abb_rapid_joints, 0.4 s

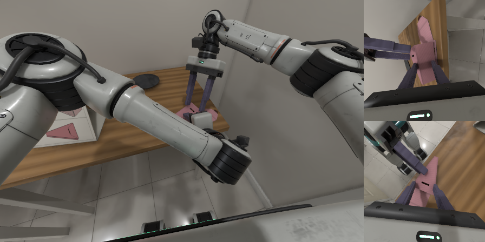R joints 93 22 -84 58 -66 105 -84, 500 -116 86, -37 25 -89, 78 60 -15, 60. L joints 102 -15 -109 107 -130 103 41, 440 -78 54, 84 10 -54, -53 -7 -84, 49. Torso joints 237. Base. Head -9 49. Camera 145 -11 404, 66 -10 -75, -15 -99 0
T_ROB_R: MoveAbsJ [92.7,22.3,-83.8,58.3,-65.6,105.3,-84.4], vmax, fine, tool0;
T_ROB_R: g_MoveTo 60.1;
T_ROB_L: MoveAbsJ [101.6,-14.6,-109.0,107.2,-129.6,103.2,40.9], vmax, fine, tool0;
T_ROB_L: g_MoveTo 49.2;
Set_torso [236.8];
Set_base [0.0,0.0,0.0];
Set_head [-8.5,48.6];

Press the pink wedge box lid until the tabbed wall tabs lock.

T_ROB_R: MoveAbsJ [91.9,23.3,-84.3,60.2,-65.7,105.4,-83.5], vmax, fine, tool0;
T_ROB_L: MoveAbsJ [101.6,-12.6,-107.2,106.3,-127.4,100.9,38.0], vmax, fine, tool0;
T_ROB_L: g_MoveTo 48.8;
Set_base [0.1,-0.1,0.0];
Set_head [-8.4,48.6];
